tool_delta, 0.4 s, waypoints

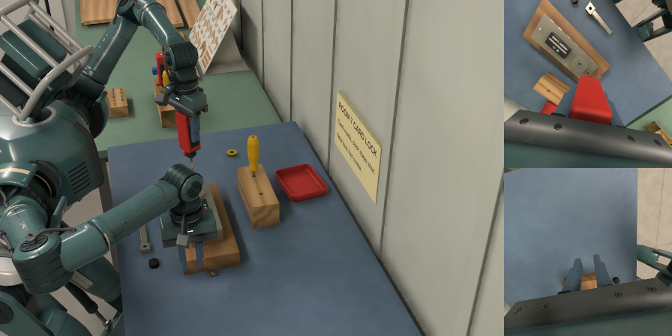R -150 938 1053, 0 100 1, -97 0 -24, 22. L -179 842 1432, 0 100 0, -68 0 73, 42. Base. Camera 1932, -1 55 83, 100 2 0

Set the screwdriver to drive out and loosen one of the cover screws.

R500499500 L499500503500499500490 B500500500
